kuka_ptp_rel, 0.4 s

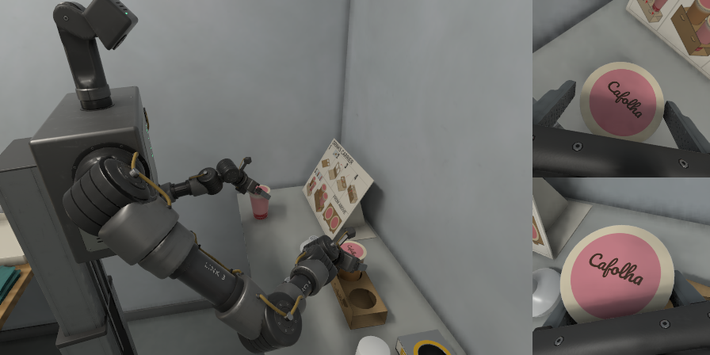R joints 37 20 -58 77 -13 -38 -127, 667 -83 107, 70 32 -64, 42 -91 0, 84. L joints -4 17 -3 112 14 -69 -162, 510 405 129, 62 27 -73, 39 -92 0, 110. Torso joints 877. Base. Camera 177 -792 863, 26 84 -47, 95 -32 -4

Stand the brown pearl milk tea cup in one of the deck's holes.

R: PTP_REL {A1 -0.23, A2 -0.56, A3 -0.65, A4 -1.83, A5 1.24, A6 1.32, A7 -0.76}
R: GRIP(74.1)
L: PTP_REL {A1 0.42, A2 0.52, A3 0.10, A4 -1.57, A5 -2.18, A6 1.00, A7 2.36}
